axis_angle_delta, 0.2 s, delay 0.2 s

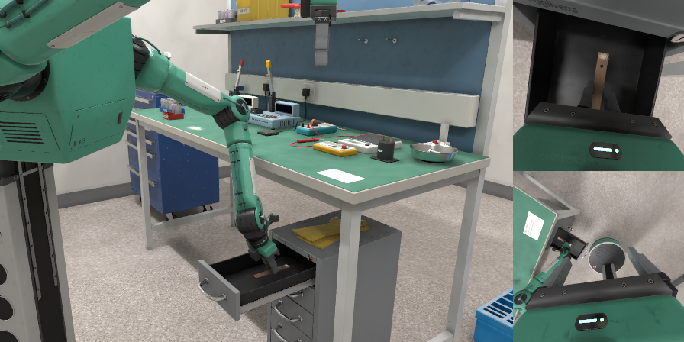R 615 23 1239, 0 0 -100, 0 -100 0, 110. L 471 395 559, 31 30 -90, 71 -71 1, 19. Camera 645 -849 1256, -17 94 -28, 98 18 0

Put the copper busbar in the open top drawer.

right position: 0.0 0.0 0.0; rotation: 0.77 -0.62 -0.14 0.1
left position: -0.2 0.3 -1.7; gripper: 0.0
